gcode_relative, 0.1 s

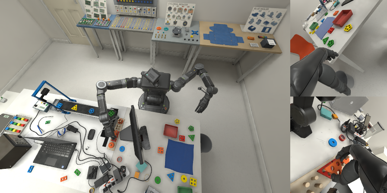R 630 -333 85, 0 0 -100, 92 39 0, 44, tips 15 16 124, 24 75 125, 6 76 126, -10 42 56, -22 42 51. L 248 472 73, 0 0 -100, -91 42 0, 96, tips 15 12 123, 21 -106 124, 4 -106 125, -13 -107 122, -28 -104 102. Base. Camera 763 18 1163, -46 -9 -88, -13 99 -3

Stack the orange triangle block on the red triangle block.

T1 G91 G1 X-0.2 Y0.1 Z-0.7 A0.1 B0.3 C0.4 S29.5
